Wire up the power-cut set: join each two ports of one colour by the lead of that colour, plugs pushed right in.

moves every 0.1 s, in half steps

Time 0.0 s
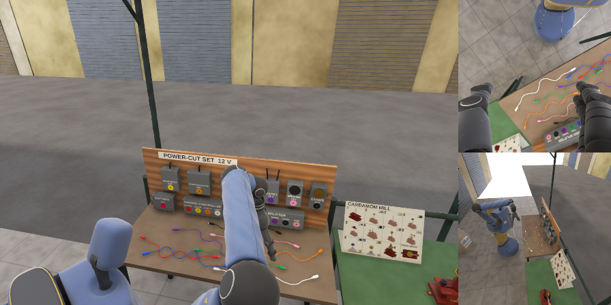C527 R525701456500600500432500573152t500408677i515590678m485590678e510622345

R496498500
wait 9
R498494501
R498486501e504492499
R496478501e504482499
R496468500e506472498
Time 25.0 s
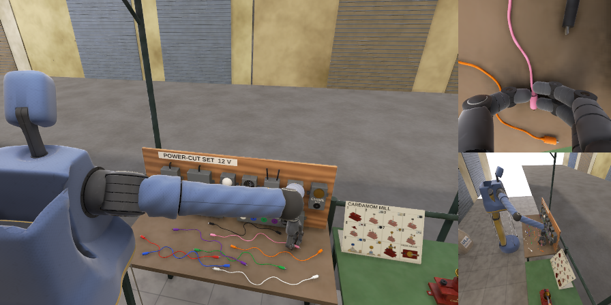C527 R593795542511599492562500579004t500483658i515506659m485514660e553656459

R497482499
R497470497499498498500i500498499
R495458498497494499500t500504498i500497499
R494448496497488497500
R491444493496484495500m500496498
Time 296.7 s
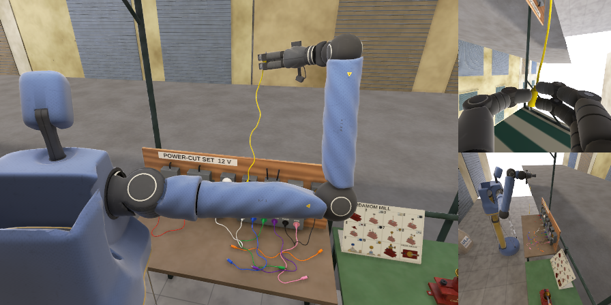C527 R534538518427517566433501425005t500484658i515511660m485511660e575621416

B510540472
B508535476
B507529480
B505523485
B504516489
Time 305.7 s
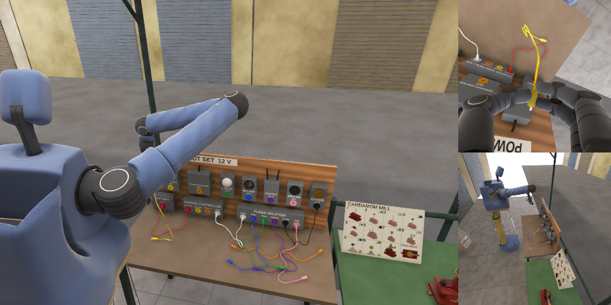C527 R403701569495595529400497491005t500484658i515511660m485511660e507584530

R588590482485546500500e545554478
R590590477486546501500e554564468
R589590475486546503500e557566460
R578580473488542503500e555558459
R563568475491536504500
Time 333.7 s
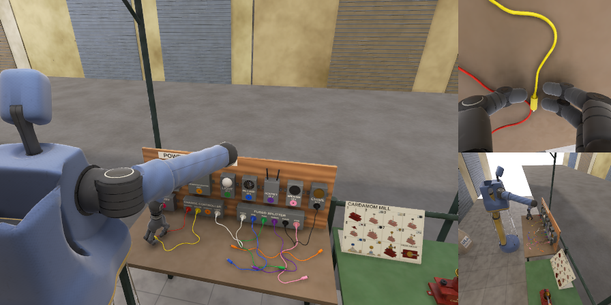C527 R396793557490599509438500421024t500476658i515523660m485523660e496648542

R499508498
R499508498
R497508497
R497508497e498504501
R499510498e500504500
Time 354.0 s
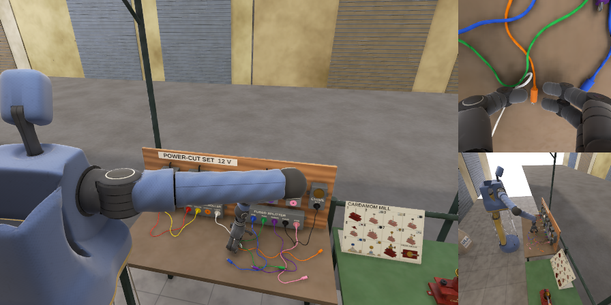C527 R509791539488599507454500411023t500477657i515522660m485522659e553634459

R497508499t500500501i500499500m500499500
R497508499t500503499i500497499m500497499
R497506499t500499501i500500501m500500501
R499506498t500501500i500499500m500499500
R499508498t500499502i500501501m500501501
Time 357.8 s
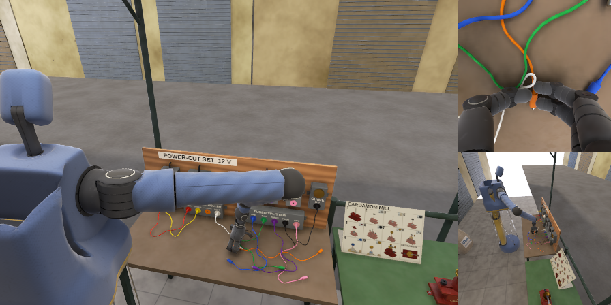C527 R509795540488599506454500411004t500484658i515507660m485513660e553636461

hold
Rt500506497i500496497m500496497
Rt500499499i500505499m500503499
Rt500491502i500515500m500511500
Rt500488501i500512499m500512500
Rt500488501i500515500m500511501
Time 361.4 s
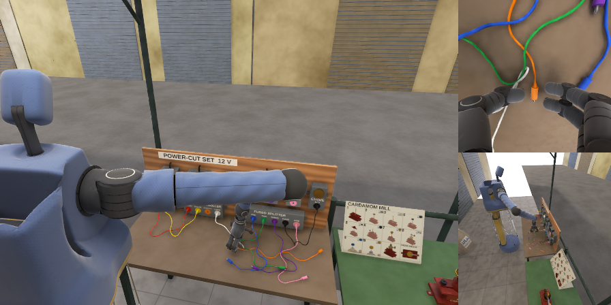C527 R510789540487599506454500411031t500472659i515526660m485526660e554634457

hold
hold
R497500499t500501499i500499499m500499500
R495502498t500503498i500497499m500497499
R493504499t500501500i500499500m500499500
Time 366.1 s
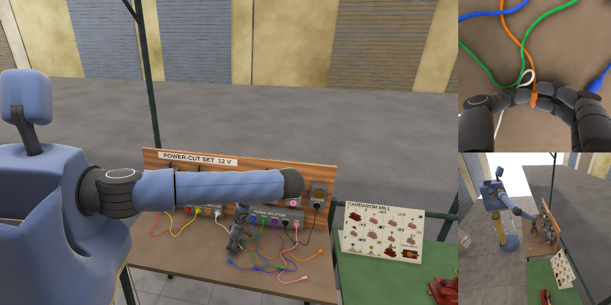C527 R508795540488599506454500411006t500483659i515511660m485513660e553636462

Rt500495500i500509500m500508500
R499496498t500495501
Rt500496500i500505501
R497496499m500501500
hold
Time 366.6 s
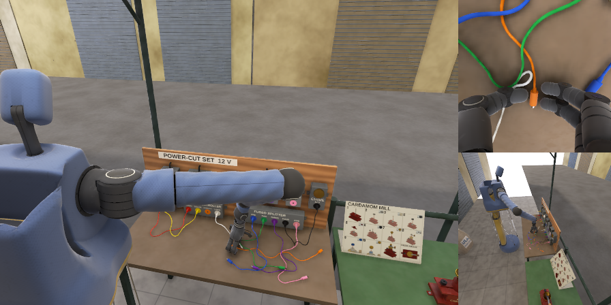C527 R508795540488599506454500411020t500477659i515520660m485521660e553636461

hold
Ri500500501
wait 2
R501498497t500501500
R504498494
R506498493i500500499
Ri500501500
hold
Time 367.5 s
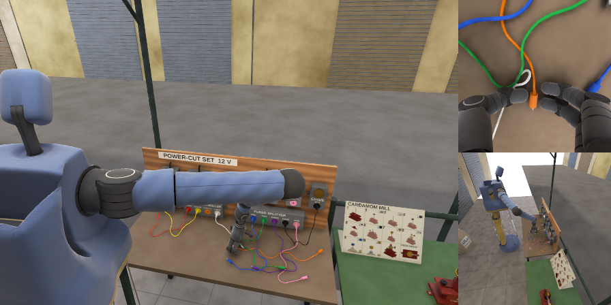C527 R509795539488599506454500411021t500477658i515520660m485521660e553636460

Rt500504500i500496500m500496500
Rt500505500i500495500m500495500
R497498499m500495500
Rt500504500i500495500m500495500
Rt500503500i500495500m500495500
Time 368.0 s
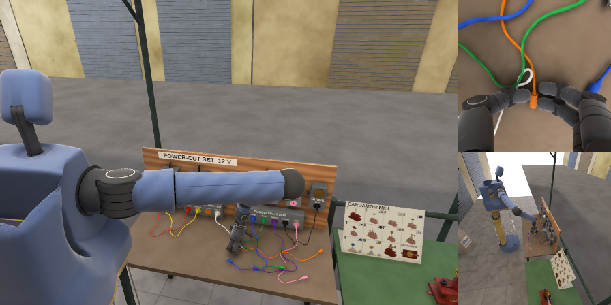C527 R509795539488599506454500411012t500482658i515516660m485516660e553636461

Rt500504500m500495500
Rt500499500i500495501m500500499
Ri500495500m500501499
Ri500495500
Ri500495500
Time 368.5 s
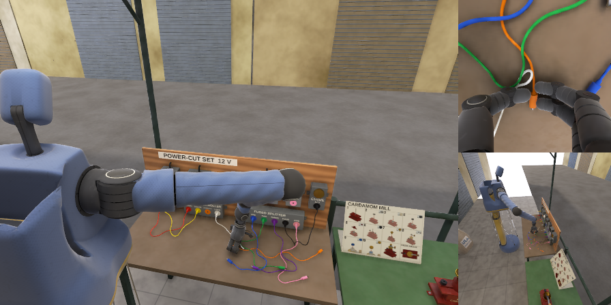C527 R509795539488599506454500411007t500482659i515508660m485514660e553636460

Ri500495500
Rt500502500i500499500
Rt500505498i500498498m500498499
Rt500506498m500497499
hold
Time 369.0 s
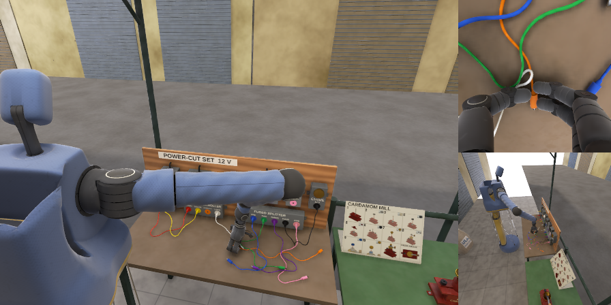C527 R509795540488599506454500411005t500483659i515506660m485514660e553636461

Rt500505498m500496499
Rt500505497i500496498
Rt500506497m500495498
Ri500495497
Ri500495498
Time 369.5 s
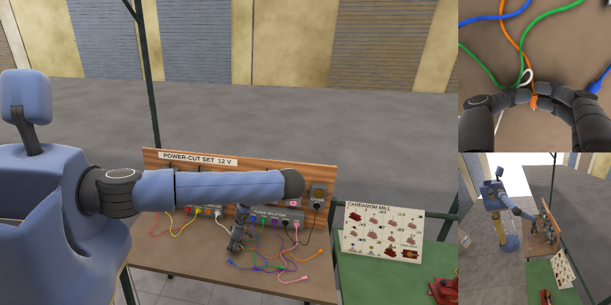C527 R509795539488599506454500411004t500484658i515507660m485514660e553636460

Rt500504498i500496498m500496498
Rt500505498m500495498
Ri500495498
hold
Rt500506497i500495497m500494497
Rt500507497i500494497
hold
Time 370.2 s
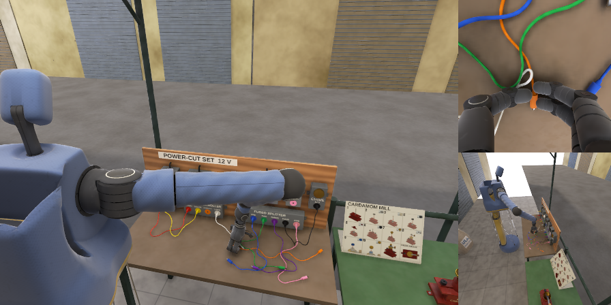C527 R509795539488599506454500411003t500484658i515507660m485513660e553636460

R496496500
R481484501500498500500m500494497
R463472504
R444474505501496497500
R431486506499492498500
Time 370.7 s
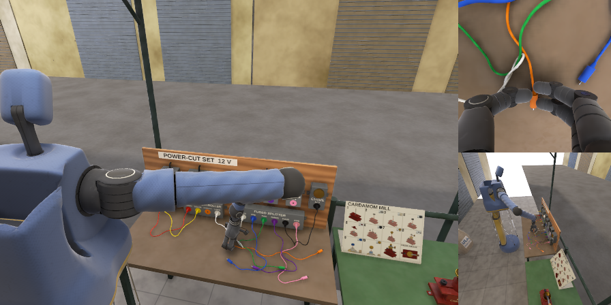C527 R501791541488599507456501410003t500485658i515507661m485513660e553635462

R427494505500492500500e488506541
R429496505500492500500
R429496505500494500500
R429496505500494500500
R429496505500492500500
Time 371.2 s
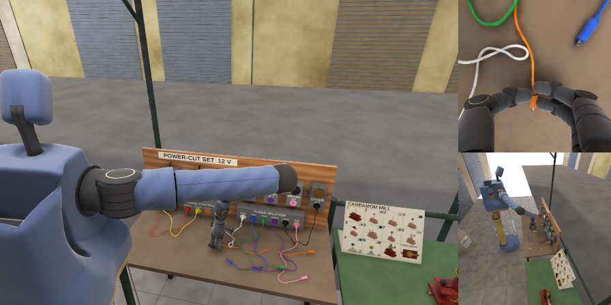C527 R482791542488599505462501407003t500485658i515507661m485513660e549638473

R426494504501492502500e483508543
R426494504501494502500
R427494501500492500500
R428496498500492500500
R426494499500494500500
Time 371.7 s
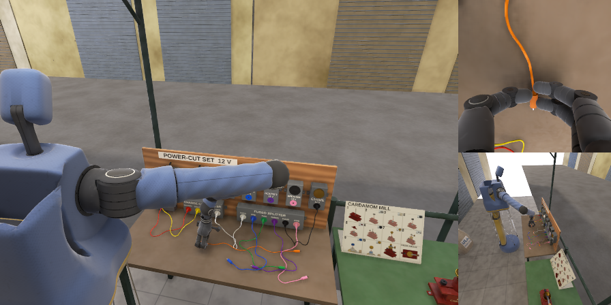C527 R462790543487599505469500405003t500485658i515507661m485513660e544640485

R428494497500494500500e476508548
R428492497500494500500
R427492495500492500500
R428494492500492500500
R427494490500494500500
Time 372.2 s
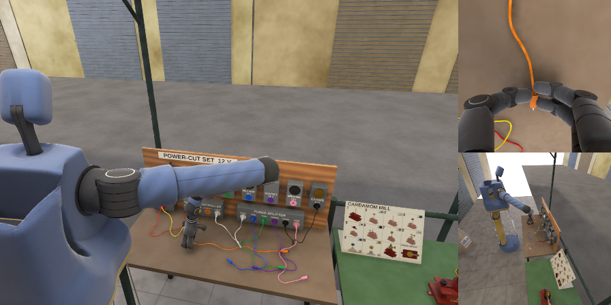C527 R443789542487599504475501403003t500485658i515507661m485513660e537644498

R427492490500494500500
R427492490500494500500e467512548
R427492490500494500500e465510548
R427488490e465510546
R427486490500496500500e463508547
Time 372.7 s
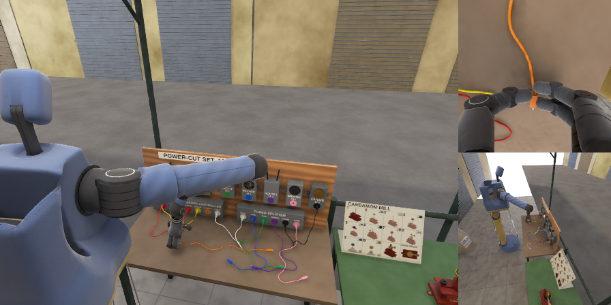C527 R424787540487599503479501402003t500485658i515507661m485513660e527647512

R430484491
R431482493
R431480493
R429476496
R426472499e451500550
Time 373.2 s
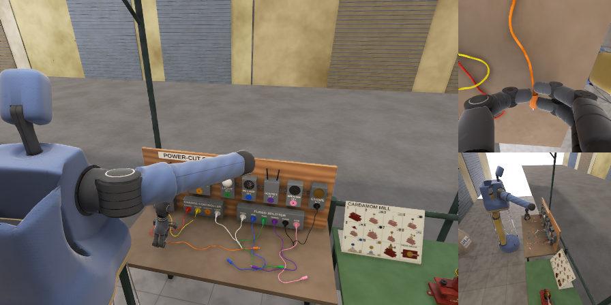C527 R407783539487599503480501402003t500485658i515507661m485513660e515650525

R426470499500502500500e447496551
R426468499500504500500e445494550
R425466500500504500500
R425464502500506500500
R425462502500506500500
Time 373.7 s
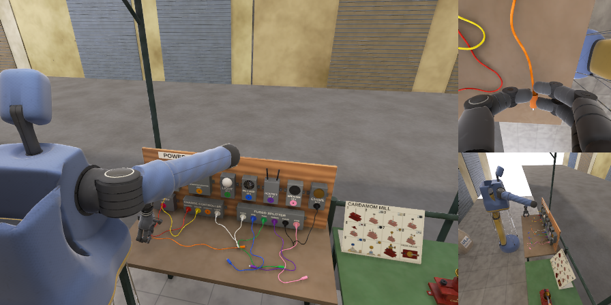C527 R386774539487599504476500403003t500485658i515507661m485513660e498649540

R428460503500508500500
R431458504500508500500e437482542
R439462503500508500500e444478537
R449468503500506500500
R470482501
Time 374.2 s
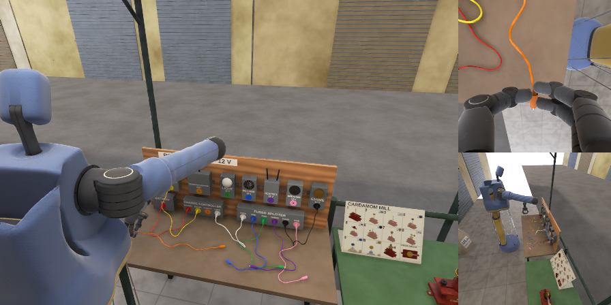C527 R370764541487599505470500405003t500485658i515507661m485513660e482644551

R489492500
hold
hold
hold
hold
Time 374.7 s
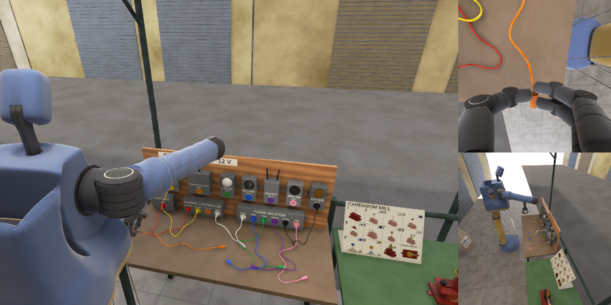C527 R370764541487599504470500405003t500485658i515507661m485513660e481644552

hold
hold
hold
R499500498
hold
hold
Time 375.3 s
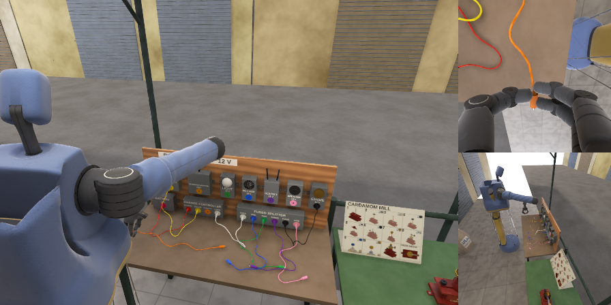C527 R370765541487599504470500405003t500485658i515507661m485513660e481644552

hold
R521494494500512500500
R549492489502524499500
R582490484502536499500
R601486479500544500500e601486436
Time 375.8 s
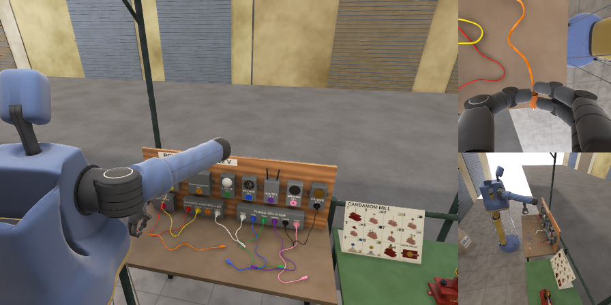C527 R380763539488599507455501411003t500485658i515507661m485513660e491644546

R610486480500548500500e608482425
R610486480500550500500t500508496i500493496m500493497e605482417
R609486482500550500500i500492496e604482409
R609488482499550498500t500509495m500492496e600482406
R610490489499552498500e592484401
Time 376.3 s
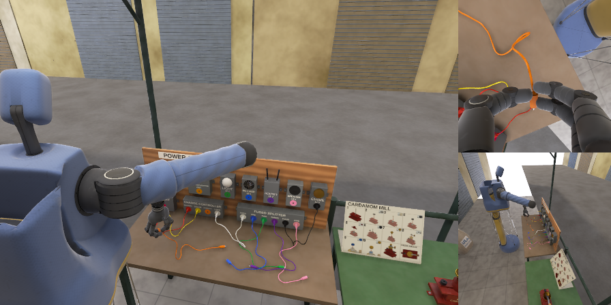C527 R411760535492599512420500440003t500485659i515506661m485513661e519639524

R611494497500552500500e589480394
R611498508500552500500
R607504520501552497500
R598514541501550497500
R586524558499546498500t500508496e531498449
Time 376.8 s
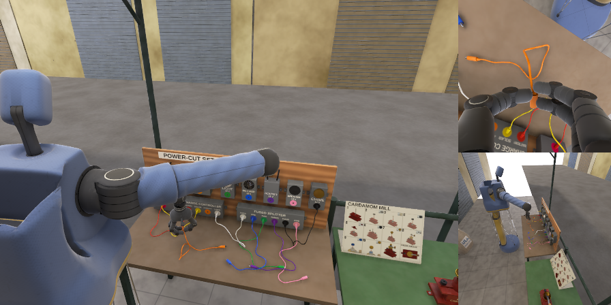C527 R441762539498599514401500485003t500485659i515506661m485513661e538635499

R567532577500540500500t500507496i500493496m500493496e511502478
R551540590502532499500t500508496m500492496e494506507
R538544595502528499500m500493496
R530542596502524499500
R524538587502518499500t500509495i500492495m500492496
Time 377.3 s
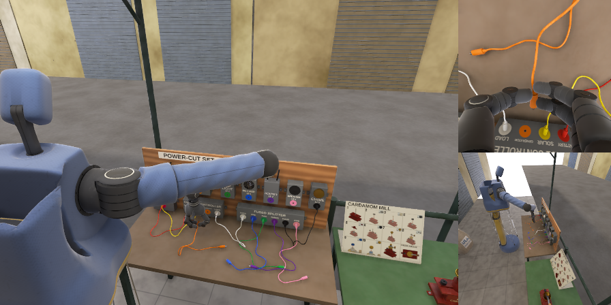C527 R455773563502599513401500516003t500485659i515506661m485513661e536638502

R521532575502512499500
R515524559502508499500e482512524
R509518550502506499500e484506524
R508514546
R508516542t500508496i500493496
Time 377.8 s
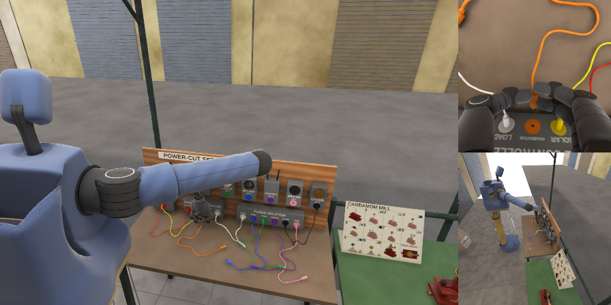C527 R460780580503599513403500524003t500485659i515506661m485513661e530641509

R507514540502500499500t500507497i500494497m500494497
R505512535
R501506519
R500500504
hold
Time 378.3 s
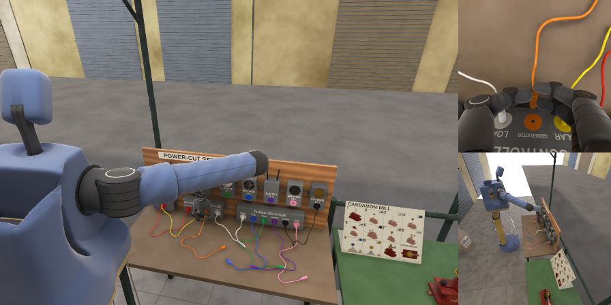C527 R462784587503599513403500524003t500485659i515507661m485513661e528643512

hold
hold
hold
R496498501
R498496505
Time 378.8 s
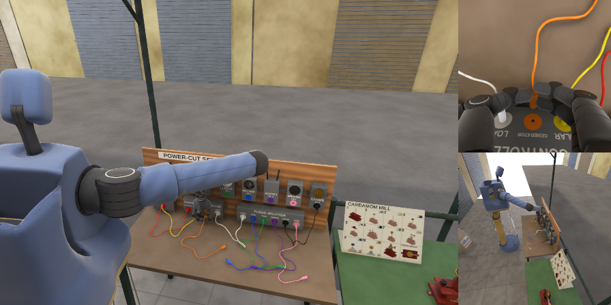C527 R462784587503599514403500524003t500485659i515507661m485513661e528643512

R499496507
R501496508
R501496508499498498500
R502496510
R500496511500498500500
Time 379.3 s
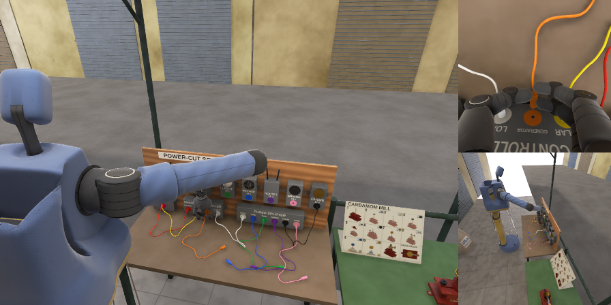C527 R463783590504599513403501523003t500485659i515507661m485513661e527643514

R499496509
R499496509
R499496509
R499496509
R499496509500498500500
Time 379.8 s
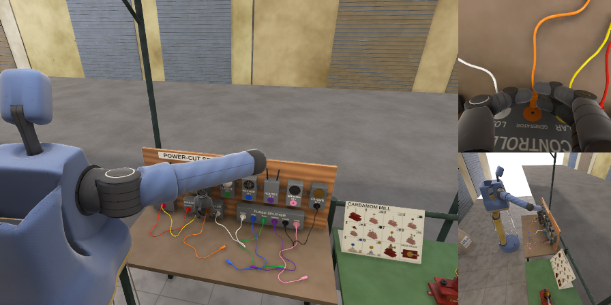C527 R463783593503599513402500522003t500485659i515507661m485513661e526643515

R500496511e490498513
R500496511
R501496508
R501496508
R501496508
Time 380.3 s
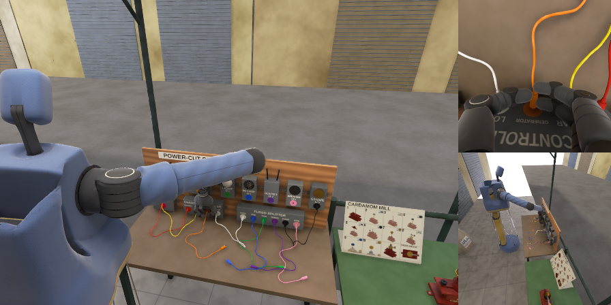C527 R464783596503599513402500521003t500485659i515507661m485513661e525642516

R500496511
R497496497t500508496i500493496m500493497
Rt500508495i500492495m500492496
R498498494
hold
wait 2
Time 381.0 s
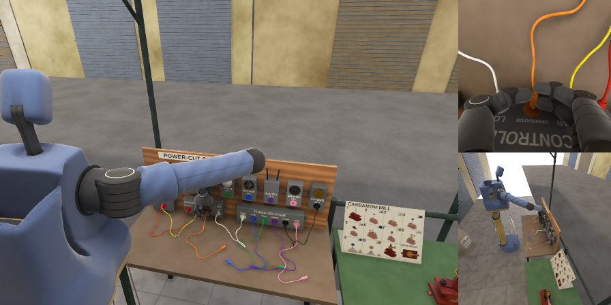C527 R464783596503599513402500521003t500485659i515507661m485513661e525642516

Rt500510495i500491495
R500496500497502499500t500511494i500490494m500490495
R501496502t500512493
R500496506t500513492i500489493m500488494
R501496508t500515491i500488492m500487493
R503496512t500516490i500487491m500486492
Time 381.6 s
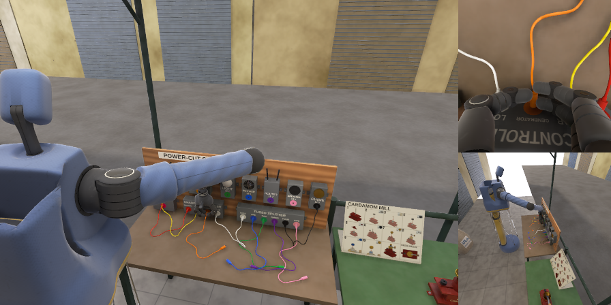C527 R464783597503599512402501522002t500485659i515506661m485513661e524642517

R503498514
R504496516
R503498514i500487492
R502496516
R504496520
